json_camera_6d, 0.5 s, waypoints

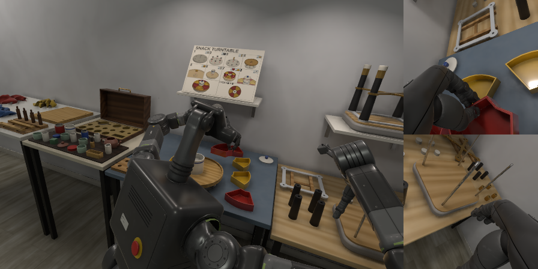R 442 228 614, -8 93 37, 97 -2 24, 96, tips 15 -12 123, 21 106 124, 4 106 125, -13 107 122, -28 104 102. L 161 78 1136, -11 92 37, -99 -8 -11, 0, tips 15 -38 124, 24 -50 125, 6 -50 125, -10 -42 56, -22 -41 51. Base. Camera 594, 8 -93 -37
{"right": {"position": [0.442, 0.228, 0.614], "rotation": [-0.233, -0.376, 0.897, 0.969, -0.015, 0.245], "gripper": 0.096, "thumb": [0.015, -0.012, 0.123], "index": [0.021, 0.106, 0.124], "middle": [0.004, 0.106, 0.125], "ring": [-0.013, 0.107, 0.122], "little": [-0.028, 0.104, 0.102]}, "left": {"position": [0.161, 0.078, 1.136], "rotation": [0.072, 0.376, -0.924, -0.991, -0.076, -0.108], "gripper": 0.000, "thumb": [0.015, -0.038, 0.124], "index": [0.024, -0.050, 0.125], "middle": [0.006, -0.050, 0.125], "ring": [-0.010, -0.042, 0.056], "little": [-0.022, -0.041, 0.051]}, "base": [0.000, 0.000, 0.000]}

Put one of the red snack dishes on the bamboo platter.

{"right": {"position": [0.442, 0.228, 0.614], "rotation": [-0.232, -0.377, 0.897, 0.969, -0.016, 0.245], "gripper": 0.096, "thumb": [0.015, -0.012, 0.123], "index": [0.021, 0.106, 0.124], "middle": [0.004, 0.106, 0.125], "ring": [-0.013, 0.107, 0.122], "little": [-0.028, 0.104, 0.102]}, "left": {"position": [0.040, 0.074, 1.108], "rotation": [-0.272, 0.330, -0.904, -0.955, -0.207, 0.212], "gripper": 0.000, "thumb": [0.022, -0.081, 0.096], "index": [0.017, -0.027, 0.113], "middle": [0.003, -0.029, 0.110], "ring": [-0.010, -0.042, 0.056], "little": [-0.021, -0.041, 0.052]}, "base": [0.000, 0.000, 0.000]}
